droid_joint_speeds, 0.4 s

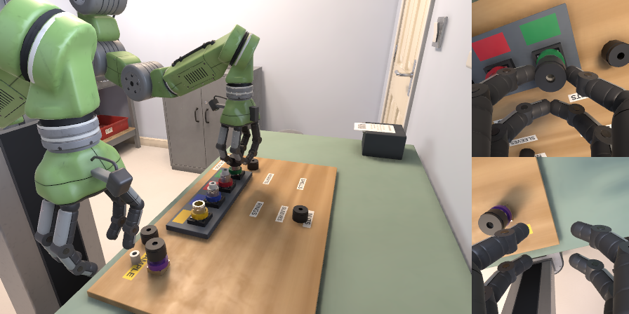R joints 12 -34 96 49 122 145 -146, 444 -272 108, 0 0 -100, -24 -97 0, 40, tips 18 -28 147, 18 28 147, -18 28 147, -18 -28 146. L joints -11 -10 69 54 61 -149 -38, 501 117 80, 0 0 -100, 34 94 0, 25, tips 19 20 146, 18 -21 146, -18 -6 142, -18 6 142. Torso joints 731. Base. Camera 729 -501 374, -33 85 -40, 94 35 -2

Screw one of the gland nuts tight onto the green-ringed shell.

[0.00, 0.00, -0.03, 0.02, 0.02, -0.02, 0.02, 0.69, 0.000, 0.000, 0.000, 0.000, 0.000, 0.000, 0.000, 0.000, 0.000, 0.000, 0.000, 0.000, -0.07, -0.11, 0.04, 0.06, -0.02, 0.02, -1.99, 0.92, 0.000, 0.000, 0.000, 0.000, 0.000, 0.000, 0.000, 0.000, 0.000, 0.000, 0.000, 0.000, 0.008, 0.000, 0.000, 0.000]
